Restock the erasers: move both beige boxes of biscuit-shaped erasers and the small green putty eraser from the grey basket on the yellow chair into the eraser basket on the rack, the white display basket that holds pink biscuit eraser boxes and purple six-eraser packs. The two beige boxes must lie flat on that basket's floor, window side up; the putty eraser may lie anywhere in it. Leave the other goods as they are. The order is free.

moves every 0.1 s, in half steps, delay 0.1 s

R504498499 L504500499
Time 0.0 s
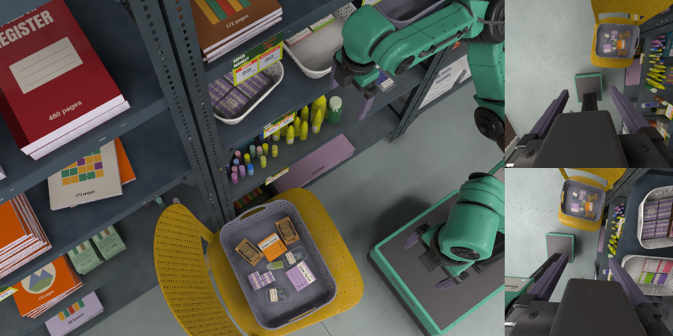C568 R541739380500600500446500584080e605707406 L571743295500600500445500584080e638717290

R504498501
R505498507500504502500
R504496517501508506500
R506494528500514508500
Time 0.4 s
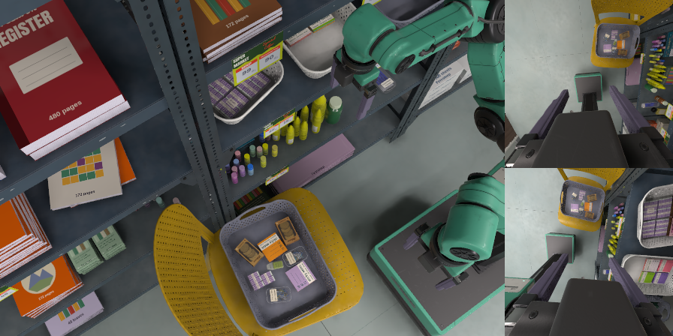C568 R541739381499600500447500585080e605707407 L571744295501600500445500584080e637717290

R508494537497520512500
R511498545497524514500 L506498499
R511502552497526516500
R513506552494528517500
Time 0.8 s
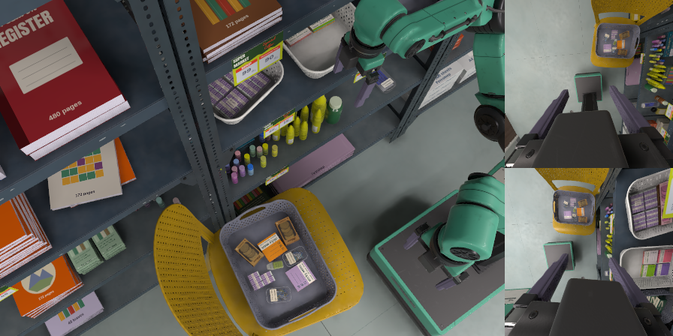C568 R542738390490600499461497592080e611709413 L571743295501600500445500584080e637717290

R514512550492530517500
R513518546490532516500e540536550
R512526539486530515500e538546551
R510530529484526517500e534552548
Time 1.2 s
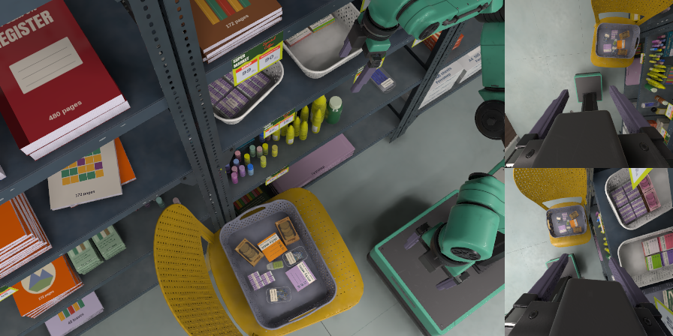C568 R544742401477597495483501598080e620715424 L571743295501600500445500584080e637717290

R507534516484522517500e531556544
R506534501482520515500e524558540
R505532487482516515500e517558534
R503528476482512515500e512558529
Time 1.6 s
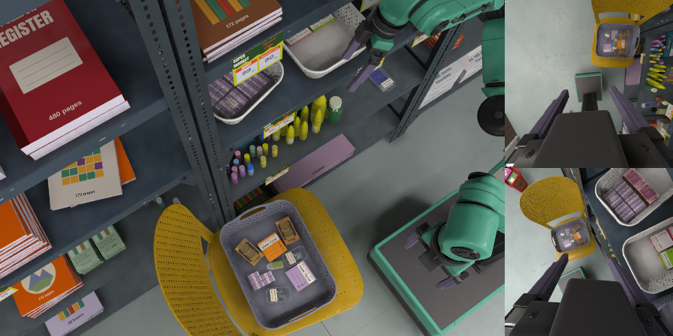C568 R544750403464592487498514599080e627727434 L571743295501600500445500584080e637717290

R502522470483508513500e505556524
R501518466483506511500e500550518
R501514466485504511500e499544514
R503508468488502510500e498536510
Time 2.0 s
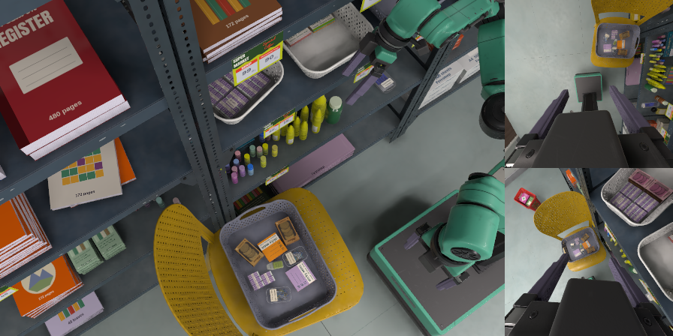C568 R544755397455586478502526597080e629739440 L571743295501600500445500584080e637717290

R504502472490500506500e496528507
R504500480493500505500e497516503
R504500491e500508502
hold
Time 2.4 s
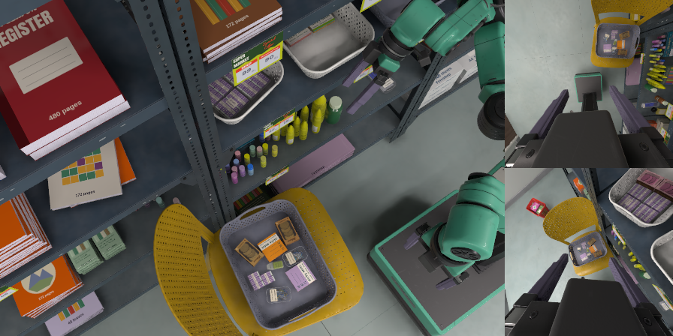C568 R544756392450582473501532595080e629745441 L571743295500600500445500584080e637717290

R504498499
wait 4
R506496499
hold
hold
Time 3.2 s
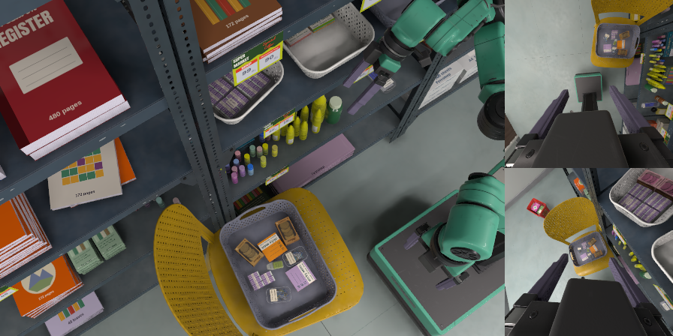C568 R545756392451582473501532595080e629745441 L571743295500600500445500584080e637717290

hold
R484510509504504501460
R461522518510510502460
R441534528515516505460
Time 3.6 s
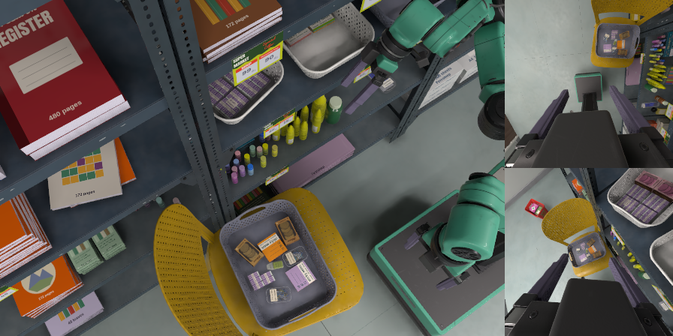C568 R542757393450583475503531595078e628745441 L571743295500600500445500584080e637717290

R425542535519518508460
R420546540519520508472
R422546540519520508500
R421546542520520511500
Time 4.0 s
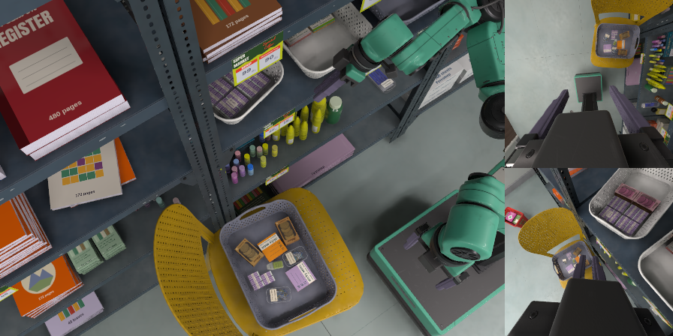C568 R526767400445583493515519597012e622741440 L571743295500600500445500584080e637717290

R421546542520520511500
R422546540520520511500
R426544539520518511500
R435540535518516512500
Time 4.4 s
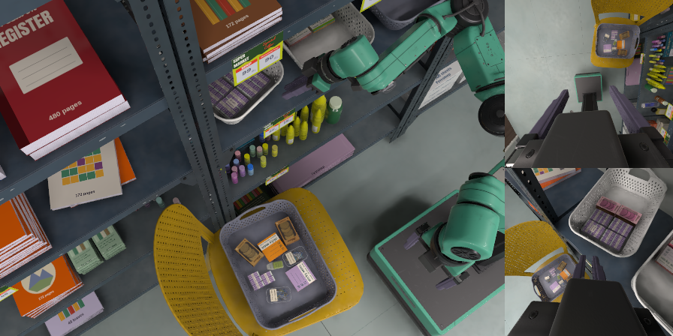C568 R509777409440579512528506596012e611741437 L571743295500600500445500584080e637717290

R451530528514514511500
R474514515
R495502505503502503500
hold
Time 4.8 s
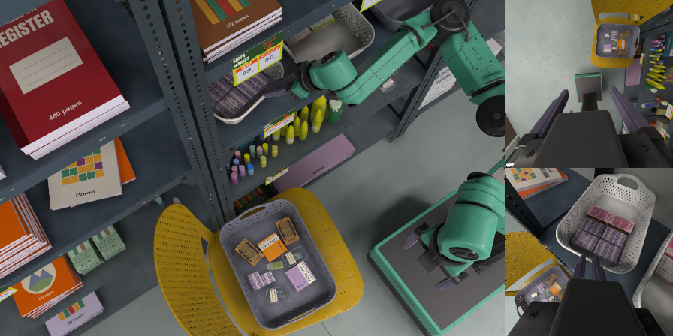C568 R499783414438575523535500594012e603745435 L571743295501600500445500584080e638717290

hold
R484506515500500502500
R467518532
R463532539
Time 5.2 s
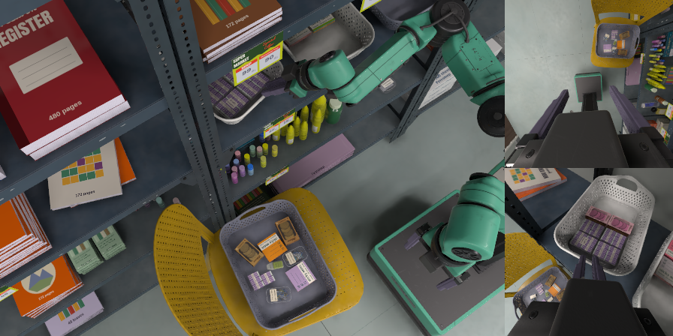C568 R497784416437574523535500594012e602745434 L571743295500600500445500584080e638717290

R468542534
R478544526
R488536516
R502522500
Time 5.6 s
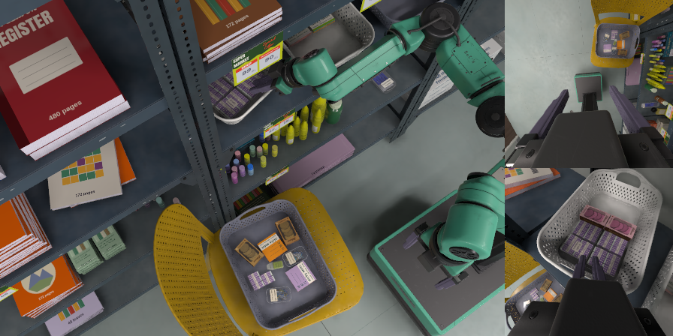C568 R490793422438575523535500594012e599749433 L571743295501600500445500584080e637717290

R515508489
R522500484
R523498480
R524498476
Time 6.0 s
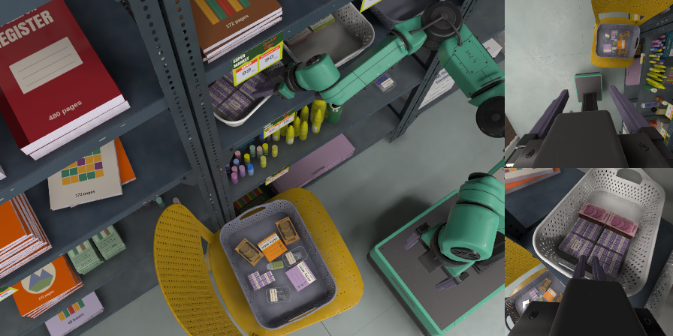C568 R493795420437574523535500594012e600748434 L571743295500600500445500584080e638717290

R526498475
R528498475
R526498475
R526498477
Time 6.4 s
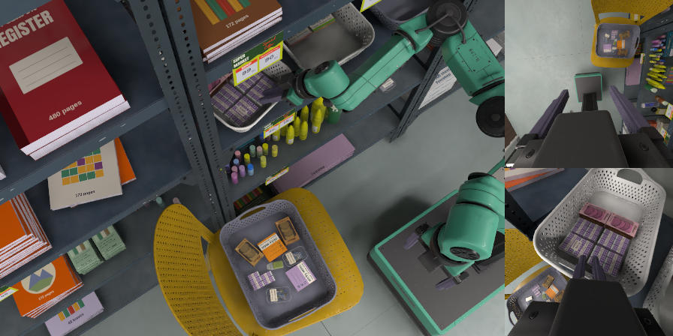C568 R498795415437574523535500594012e602745434 L571743295501600500445500584080e637717290

R526498477
R526498477
R527498477
R527498477
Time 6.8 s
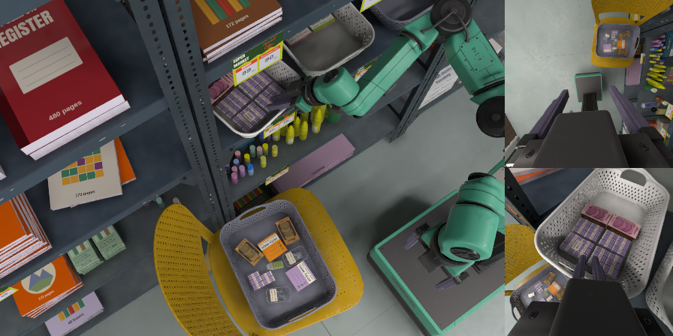C568 R502795411437574523535500594012e604744435 L571743295501600500445500584080e637717290

R526498477
R526498477
R526498477
R523498478
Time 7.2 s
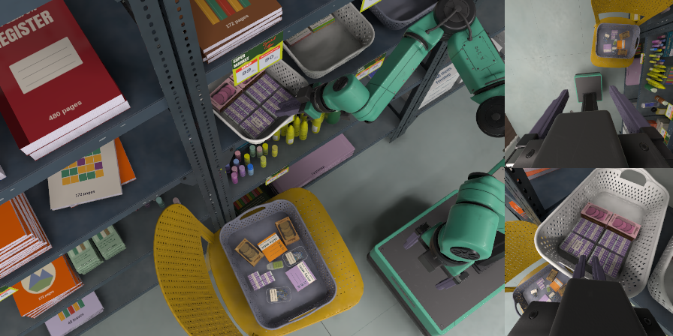C568 R508795406437574523535500594012e606742435 L571743295501600500445500584080e637717290

R518498481
R512498490
hold
R504498499
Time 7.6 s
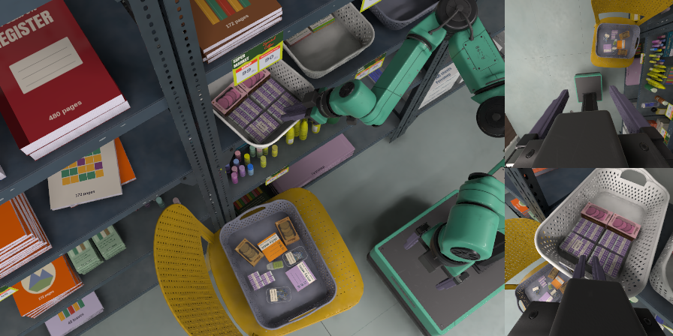C568 R510795403437574523535500594012e606742435 L571743295501600500445500584080e637717290

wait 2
R498492502500498502500
R491484502495496503500
R488474491488494510500
R488470479481488514500
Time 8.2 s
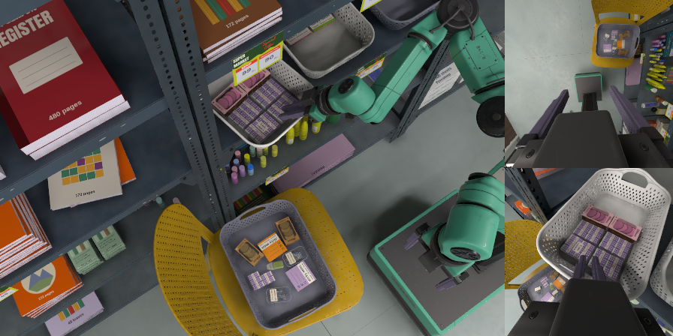C568 R509793403436574520533504594012e607741436 L571743295500600500445500584080e637717290

R492470470476484517500
R493470466473484519500
R494470460473484519500
R493472456471482518500
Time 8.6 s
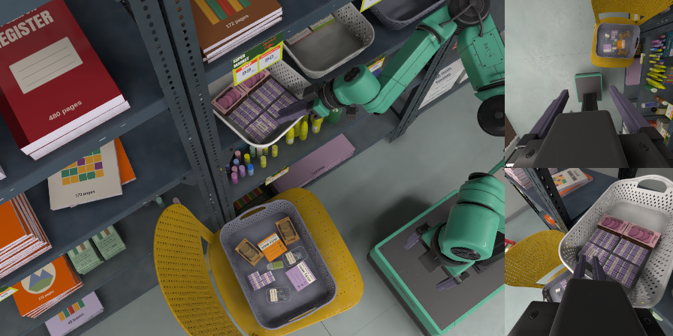C568 R507788397426567500522524595012e612740437 L571743295500600500445500584080e637717290

R496478454471482520500
R498482452471484520500
R503490447469486518500
R506500446470488514500
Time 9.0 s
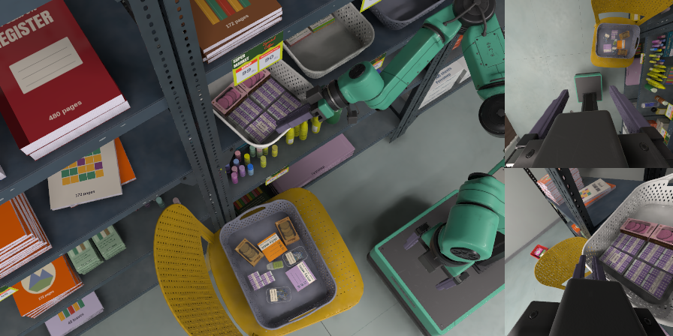C568 R505783387419554478506546589012e617742439 L571743295501600500445500584080e637717290

R510516447476492509500
R511530451478498506504
R512548454484506501500
R513562458489514495517
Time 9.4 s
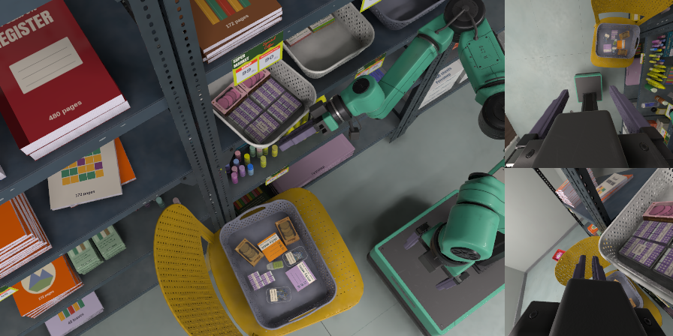C568 R507789376417544466500561579016e616751441 L571743295500600500445500584080e637717290

R512572462494524490500
R512578464499530487510
R511578468503532484500
R510572473508532481510
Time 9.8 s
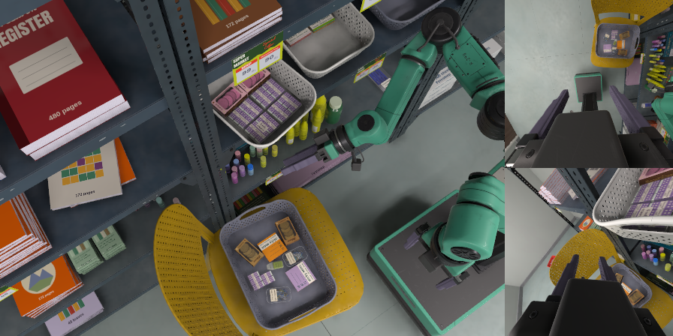C568 R509805368416550480519563575039e606758438 L571743295500600500445500584080e637717290

R511566478511532478500
R515560479513532478508
R517554479513530478500
R516550481515530479508
